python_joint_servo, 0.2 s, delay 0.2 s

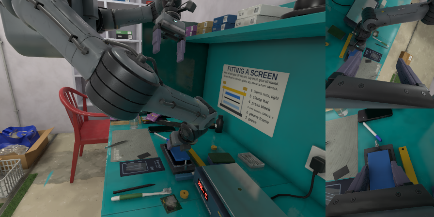R joints 52 35 -84 81 -48 13 -155, 439 -53 802, -13 68 -72, 98 19 0, 57. L joints 102 17 -80 109 -70 15 -52, 381 -98 1179, -5 -47 -88, -87 -41 27, 88. Torso joints 465. Base. Camera 319 -706 1185, 8 95 -31, 100 -7 4
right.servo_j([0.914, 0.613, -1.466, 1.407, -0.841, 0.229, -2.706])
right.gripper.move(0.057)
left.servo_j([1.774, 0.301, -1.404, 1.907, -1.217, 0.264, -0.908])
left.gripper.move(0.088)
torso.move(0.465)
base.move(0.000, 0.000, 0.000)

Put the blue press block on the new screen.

right.servo_j([0.904, 0.596, -1.475, 1.373, -0.829, 0.238, -2.724])
right.gripper.move(0.074)
